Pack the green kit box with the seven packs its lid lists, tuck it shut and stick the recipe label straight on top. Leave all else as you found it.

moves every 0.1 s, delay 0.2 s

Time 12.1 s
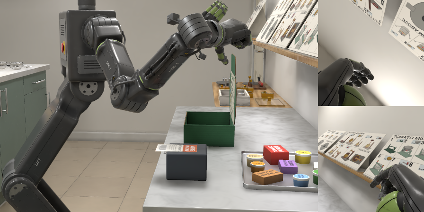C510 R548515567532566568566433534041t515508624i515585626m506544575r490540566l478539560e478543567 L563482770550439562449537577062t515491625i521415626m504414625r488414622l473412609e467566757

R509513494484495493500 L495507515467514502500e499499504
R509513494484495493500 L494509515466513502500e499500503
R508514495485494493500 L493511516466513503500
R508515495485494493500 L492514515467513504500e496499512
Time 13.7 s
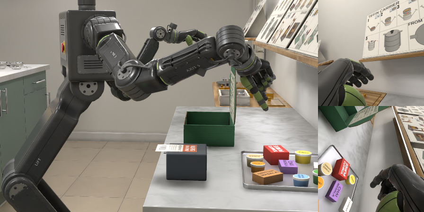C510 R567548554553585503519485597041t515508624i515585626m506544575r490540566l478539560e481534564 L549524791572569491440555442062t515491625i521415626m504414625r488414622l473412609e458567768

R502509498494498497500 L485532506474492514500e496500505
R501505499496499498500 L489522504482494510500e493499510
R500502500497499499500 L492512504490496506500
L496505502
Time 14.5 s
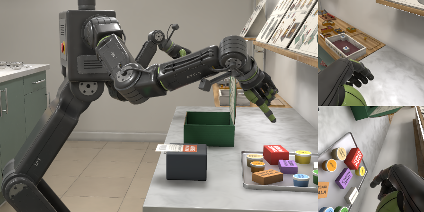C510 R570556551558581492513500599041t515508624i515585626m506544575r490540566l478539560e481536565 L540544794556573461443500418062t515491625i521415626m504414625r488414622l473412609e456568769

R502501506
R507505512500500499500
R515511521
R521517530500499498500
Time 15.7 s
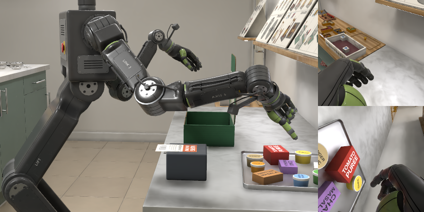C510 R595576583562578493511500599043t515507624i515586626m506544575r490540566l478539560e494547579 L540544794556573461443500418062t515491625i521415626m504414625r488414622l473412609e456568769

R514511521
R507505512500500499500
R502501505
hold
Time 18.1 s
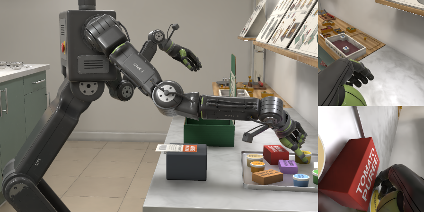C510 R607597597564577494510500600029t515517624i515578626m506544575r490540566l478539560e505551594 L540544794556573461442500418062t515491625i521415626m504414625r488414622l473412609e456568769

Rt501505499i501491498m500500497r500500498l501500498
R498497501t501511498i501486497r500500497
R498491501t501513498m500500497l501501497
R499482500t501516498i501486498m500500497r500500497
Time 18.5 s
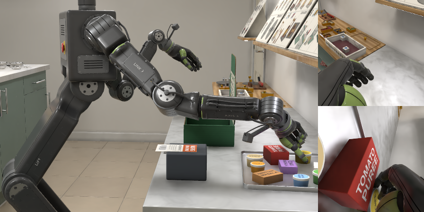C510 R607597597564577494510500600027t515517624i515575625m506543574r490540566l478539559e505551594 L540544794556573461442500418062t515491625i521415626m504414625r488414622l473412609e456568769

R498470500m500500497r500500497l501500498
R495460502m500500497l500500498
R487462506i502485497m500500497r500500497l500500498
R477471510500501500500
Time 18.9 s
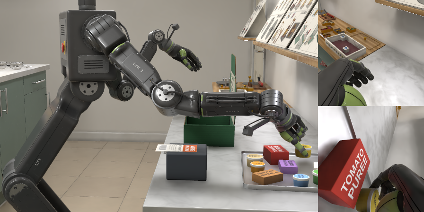C510 R607592597564577494510500600026t515518624i515574625m506544570r490540563l479540556e504550592 L540544794556573461442500418062t515491625i521415626m504414625r488414622l473412609e456568769

R463483517500502500500m500500497r500501497l500501498
R451490522
R444494525500502500500t501515497m500500497r500501498l500501498
R443495526501503500500
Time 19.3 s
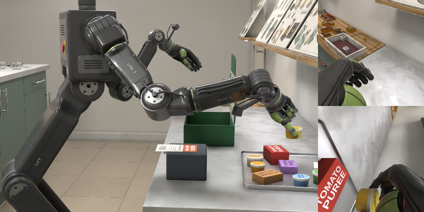C510 R597578602564577492512500599026t515518624i515574626m506544566r490540559l479540554e494553585 L540544794556573461442500418062t515491625i521415626m504414625r488414622l473412609e456568769

R443496527501502500500m500501498r500501498l500501498
R443496528500502500500
R446496531500503500500
R450496536500503500500r499502499
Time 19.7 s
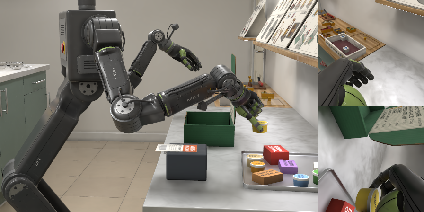C510 R573576613564576490515500599026t515518624i515574626m506544564r490541557l478541552e473560579 L540544794556573461442500418062t515491625i521415626m504414625r488414622l473412609e456568769

R457496544500503501500e478516515
R465496551500503501500e491519523
R477496557500503500500e506521530
R488496560501503500500e519522538
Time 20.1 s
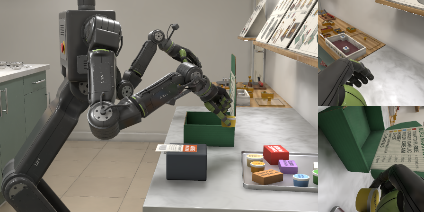C510 R552574628563576487519501598026t515518624i515574626m506545563r490543556l478542551e458566582 L540544794556573461442500418062t515491625i521415626m504414625r488414622l473412609e456568769

R499497561501503500500e528521546
R506497559500502500500e531517550
R508497552500502500500
R508498542
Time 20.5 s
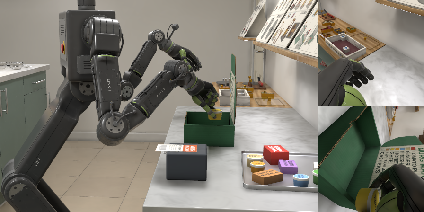C510 R546573654562576484524500597026t515518624i515574626m506545563r490543556l478542551e464575599 L540544794556573461442500418062t515491625i521415626m504414625r488414622l473412609e456568769

R505498529501501500500
R502498516
R500499506
R500499501
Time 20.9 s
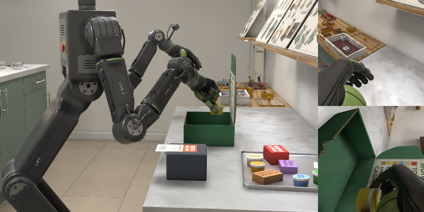C510 R550573673562577482527500596026t515518624i515574626m506545563r490543556l478542551e474579615 L540544794556573461442500418062t515491625i521415626m504414625r488414622l473412609e456568769

hold
hold
hold
hold
R500500498
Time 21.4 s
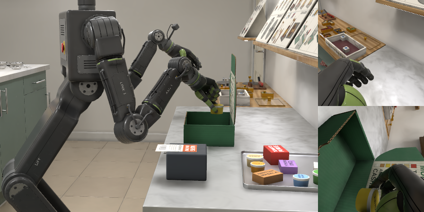C510 R550573675562577483527500596026t515518624i515574626m506545563r490543556l478542551e475579617 L540544794556573461442500418062t515491625i521415626m504414625r488414622l473412609e456568769

hold
hold
hold
R502504492
R505509484
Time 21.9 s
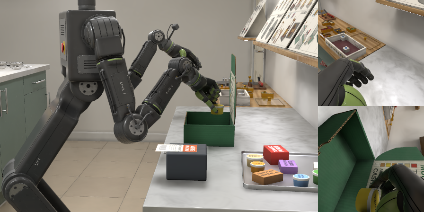C510 R551573674562577483527500596026t515518624i515574626m506545563r490543556l478542551e475579616 L540544794556573461442500418062t515491625i521415626m504414625r488414622l473412609e456568769

R507515480
R507519481
R504526487
R501531495e482503496
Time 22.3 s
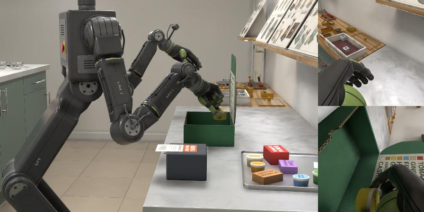C510 R553578668562577483527500596026t515518624i515574626m506545563r490543556l478542551e472578611 L540544794556573461442500418062t515491625i521415626m504414625r488414622l473412609e456568769

R500533499499500500500e483504500
R499530500e486502500
R499521500e490501500
R499512500t500511498i501489498
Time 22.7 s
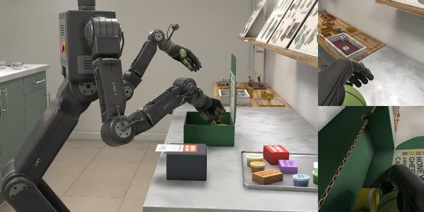C510 R554592666562577482527501596026t515518624i515574626m506545563r490543556l478542551e465579608 L540544794556573461442500418062t515491625i521415626m504414625r488414622l473412609e456568769

R499505499t500504500i500496500
R499501499t500499500i500501500
Rt500497500i500503500
Rt500495500i500505500
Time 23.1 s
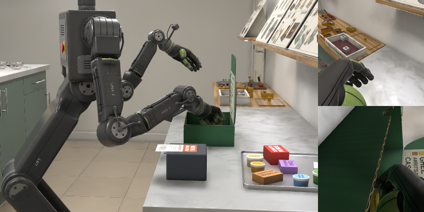C510 R554597666562577482527501596027t515518624i515575626m506545563r490543556l478542551e462579608 L540544794556573461442500418062t515491625i521415626m504414625r488414622l473412609e456568769

Rt500491500i500510500m500499505r500498504l500498504
Rt500494500i500507500m500498507l500499503
Rm500499509r500498507l501498506
Rm500500506r500500504l501500503
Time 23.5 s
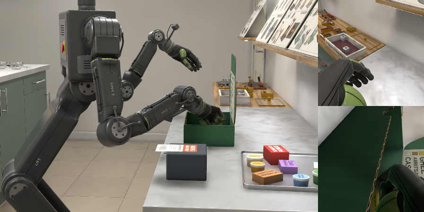C510 R554597666562577482527501596037t515511625i515582626m506544565r490542558l478541553e462579608 L540544794556573461442500418062t515491625i521415626m504414625r488414622l473412609e456568769

Rm500501504r500500502l500500503
R499499501r500500502l500500502
hold
Rm500500501r500500502
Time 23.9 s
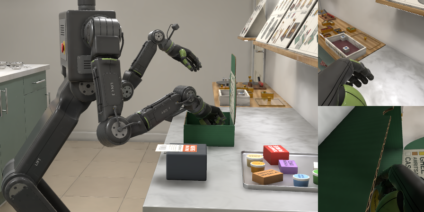C510 R554597666562577482527501596040t515509624i515584626m506543573r490541562l478540557e462579608 L540544794556573461442500418062t515491625i521415626m504414625r488414622l473412609e456568769

Rr500500502l501500501
hold
R500494499
R499486499r500499501l500499501
R499474499
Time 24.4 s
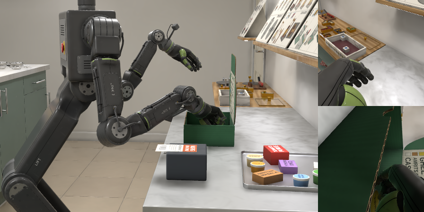C510 R554597666562577482527501596040t515509624i515584626m506544574r490541565l479540559e462579608 L540544794556573461442500418062t515491625i521415626m504414625r488414622l473412609e456568769

R499460499
R498453496500501500500t500498500i500503500
R495455490500502500500e519496502
R490467481500504500500t500498500
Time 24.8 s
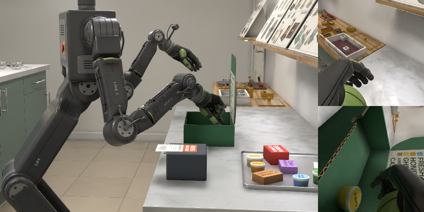C510 R554586666562577482527500596040t515509624i515584626m506544574r490540566l478539560e467578608 L540544794556573461442500418062t515491625i521415626m504414625r488414622l473412609e456568769

R484483470500507500500
R484496457500510500500
R488503445500512500500e465495474
R496506439500514500500e465494477
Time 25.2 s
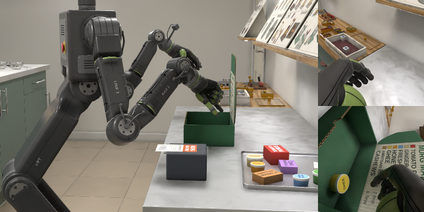C510 R549572655560577478534500594043t515507624i515587626m506544574r490540566l478539560e469577605 L540544794556573461442500418062t515491625i521415626m504414625r488414622l473412609e456568769

R506508438500515500500e473493481
R515510439500515500500e483493485
R521511441499514500500e493494489
R526512442499514500500e502496492
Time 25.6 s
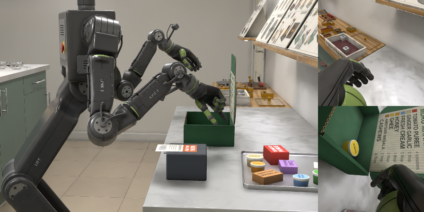C510 R549575629554577466553499585043t515507624i515587626m506544574r490540566l478539560e455574595 L540544794556573461442500418062t515491625i521415626m504414625r488414622l473412609e456568769

R529512443499514500500e509497494
R529510448500513499500e513497496
R526509456500511499500e514497497
R519506467499508500500e513498498
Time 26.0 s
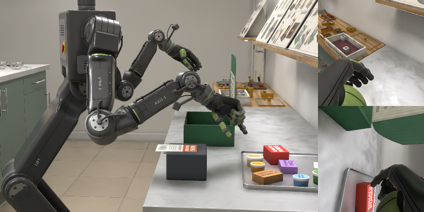C510 R560581603546577455569500572043t515507624i515587626m506544574r490540566l478539560e455572591 L540544794556573461442500418062t515491625i521415626m504414625r488414622l473412609e456568769

R511503479499505500500
R505501490
R501500497500501499500
hold
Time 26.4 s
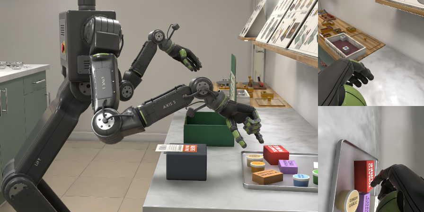C510 R567584590541577451576500564043t515507624i515587626m506544574r490540566l478539560e461571590 L540544794556573461442500418062t515491625i521415626m504414625r488414622l473412609e456568769

hold
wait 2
R499499501
hold
hold
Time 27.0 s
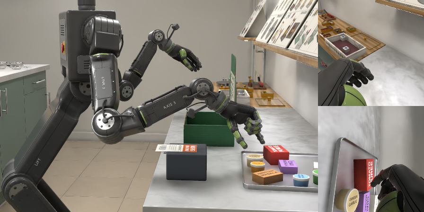C510 R567584589541577451577500564043t515507624i515587626m506544574r490540566l478539560e461571590 L540544794556573461442500418062t515491625i521415626m504414625r488414622l473412609e456568769

hold
R501507498
R502516495500500501500
R501521496
R500522498
R499519500
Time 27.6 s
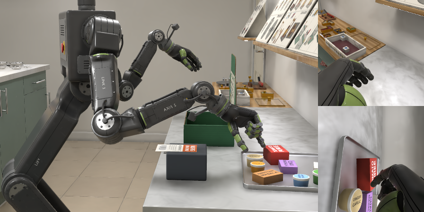C510 R568586589541577451577500564043t515507624i515587626m506544574r490540566l478539560e460571590 L540544794556573461442500418062t515491625i521415626m504414625r488414622l473412609e456568769

R499512500t500505500i500496500
R499506500t500512500i500490500
Ri500489500
R499500501t500510500i500489500
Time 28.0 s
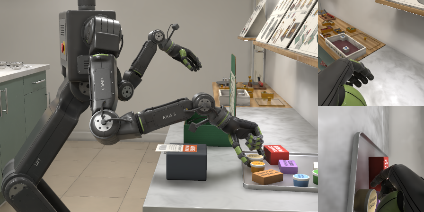C510 R568596588540577451577501564042t515508624i515586626m506544574r490540566l478539560e459572592 L540544794556573461442500418062t515491625i521415626m504414625r488414622l473412609e456568769

Rt500509500i500489500
Rt500499500i500497500
Rt501504499i501493499m500500499r500500498l501500499
Rt502510498i502488497m500500497r500500497l501500497
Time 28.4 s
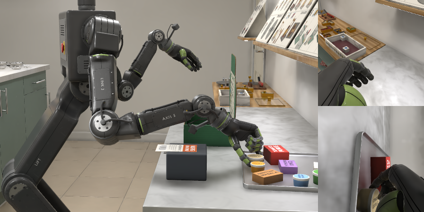C510 R568597588540577451577501564026t514518625i515575626m506544574r490540566l478539560e458572592 L540544794556573461442500418062t515491625i521415626m504414625r488414622l473412609e456568769

Rt502514497i502487497
R499498499t501517497i501485497m500500497r500500497
Rm500500497r500500497l501501497
Rm500500497
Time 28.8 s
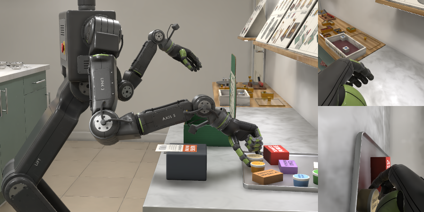C510 R568597588540577451577501564026t515518624i516574625m506544571r490540563l479539557e458572592 L540544794556573461442500418062t515491625i521415626m504414625r488414622l473412609e456568769

Rm500500497r500500497
Ri502484497m500500497r500501497l500500498
hold
R499494500m500500497r500501497l500500498
R499487500
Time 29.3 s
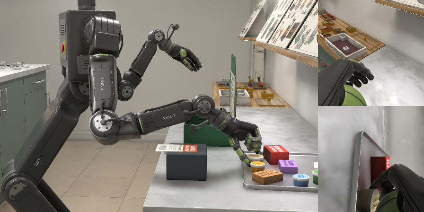C510 R568597588540577451577500564026t515518624i515574625m506544567r490540560l479540554e458572592 L540544794556573461442500418062t515491625i521415626m504414625r488414622l473412609e456568769

R498474501
R498459502t501515497m500501498r500501499l500501499e510495493
R494453505e511494493
R486456513500499500500e507494493
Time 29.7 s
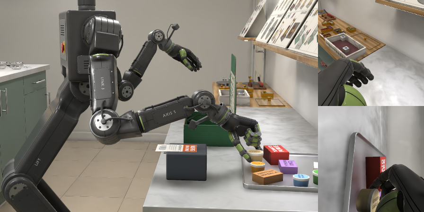C510 R568591588541577451577500564026t515518624i515574625m506544565r490541557l479540552e459571590 L540544794556573461442500418062t515491625i521415626m504414625r488414622l473412609e456568769

R478465523499498500500r499501499l500501499e498498497
R469478533499497500500e490503503
R465489543500496500500e485508510
R467494552500495501500e489511514
